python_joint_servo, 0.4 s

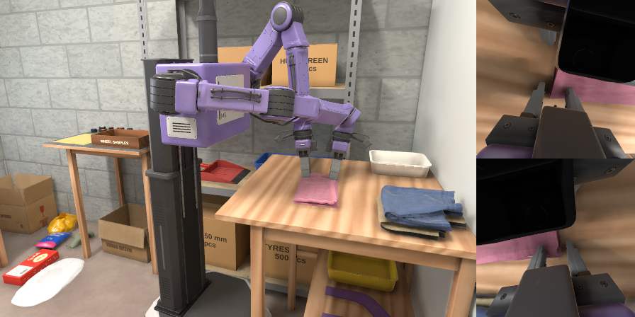R joints 84 -24 76 45 -48 -107 -87, 446 159 17, -12 -14 -98, -15 98 -12, 42. L joints 147 -7 15 138 -14 3 38, 352 148 17, 16 -10 -98, 15 -98 12, 42. Torso joints 709. Base. Camera 607 -962 393, -41 87 -28, 91 43 -1
right.servo_j([1.466, -0.411, 1.324, 0.777, -0.845, -1.862, -1.510])
right.gripper.move(0.042)
left.servo_j([2.567, -0.126, 0.263, 2.414, -0.241, 0.045, 0.668])
left.gripper.move(0.042)
torso.move(0.709)
base.move(0.000, 0.000, 0.000)

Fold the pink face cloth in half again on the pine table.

right.servo_j([1.466, -0.411, 1.324, 0.777, -0.845, -1.861, -1.511])
right.gripper.move(0.037)
left.servo_j([2.547, -0.077, 0.257, 2.417, -0.267, 0.078, 0.644])
left.gripper.move(0.039)
